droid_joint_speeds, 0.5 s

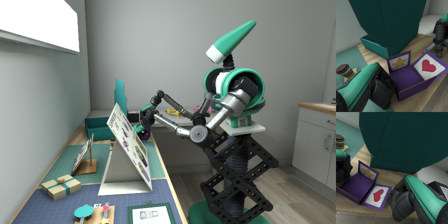R joints 23 14 2 115 14 -94 16, 523 -255 71, -3 14 -99, 98 -17 -5, 0, tips 21 44 80, 17 47 124, 6 44 74, -10 40 66, -22 38 59. L joints 46 9 -48 85 31 -62 45, 548 -100 14, -14 -42 -90, -97 22 5, 0, tips 21 -44 81, 17 -48 124, 6 -44 74, -10 -40 66, -22 -38 60. Torso joints 218. Base. Camera 470 1225 454, -6 -98 -20, -100 6 2

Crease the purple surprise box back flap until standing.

[0.03, -0.01, -0.11, 0.00, 0.13, 0.06, 0.21, 1.00, 0.000, 0.000, 0.000, 0.003, -0.009, -0.002, 0.000, 0.000, 0.000, 0.000, 0.000, 0.000, 0.000, 0.000, 0.000, 0.00, 0.00, 0.00, 0.01, 0.00, -0.01, 0.00, 1.00, 0.000, 0.000, 0.000, 0.000, 0.000, 0.000, 0.000, 0.000, 0.000, 0.000, 0.000, 0.000, 0.000, 0.000, 0.000, -0.001, 0.000, 0.000, 0.000]
